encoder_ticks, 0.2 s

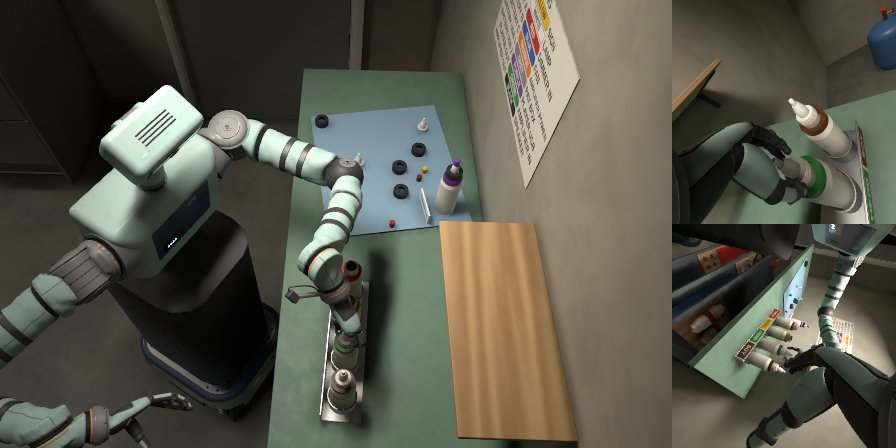R joints -30 78 53 122 146 -59 -94, 406 -378 247, 84 9 -53, -10 99 0, 81, tips 13 -10 103, 18 89 104, 3 90 105. L joints 91 32 -56 90 86 -101 86, 575 -22 190, 0 0 -100, -95 30 0, 38, tips 13 -14 105, 20 -65 105, 6 -64 105. Torso joints 204. Base. Camera 792 -420 1306, -29 47 -83, 85 53 0
1704,2936,2655,3437,3712,1376,976,81,13,-10,103,18,89,104,3,90,105,3087,2418,1406,3075,3027,903,3031,38,13,-14,105,20,-65,105,6,-64,105,204,0,0,2048

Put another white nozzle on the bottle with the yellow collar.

1704,2936,2655,3437,3713,1375,976,81,13,-10,103,18,89,104,3,90,105,3106,2421,1415,3064,3055,892,3014,38,13,-14,105,19,-64,106,6,-64,105,204,0,0,2048
